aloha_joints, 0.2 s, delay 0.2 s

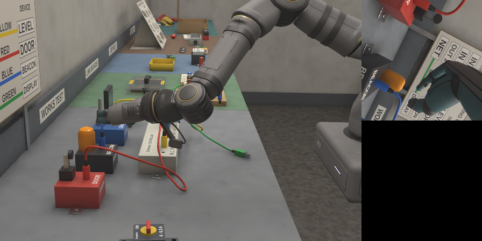R joints 16 56 43 95 37 -65 -123, 658 38 986, 51 -79 -34, 86 50 11, 10, tips 13 24 105, 13 55 105, 6 37 61. Torso joints 589. Base. Camera 474 1023 1290, 3 -96 -29, -100 -3 1
[0.271, 0.970, 0.743, 1.663, 0.638, -1.139, -2.144, 0.12, 0.013, 0.024, 0.105, 0.013, 0.055, 0.105, 0.006, 0.037, 0.061, 0.589, 0.000, 0.000, 0.000]

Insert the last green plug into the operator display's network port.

[0.344, 0.826, 0.797, 1.790, 0.690, -1.078, -2.149, 0.17, 0.013, 0.021, 0.105, 0.013, 0.058, 0.105, 0.005, 0.036, 0.062, 0.589, 0.000, 0.000, 0.000]
